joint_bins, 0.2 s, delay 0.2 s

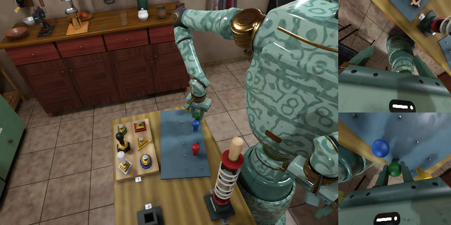R joints 64 86 -127 134 45 -59 68, 151 -360 54, -1 -1 -100, 37 -93 0, 32. L joints 90 45 -104 142 102 -99 130, 282 157 220, 4 0 -100, 0 -100 0, 110. Torso joints 384. Base. Camera 687 140 810, -42 -58 -70, -78 63 -6

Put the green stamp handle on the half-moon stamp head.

136 146 140 140 154 116 107 52 128 128 128 128 128 128 128 255 128 128 128 128
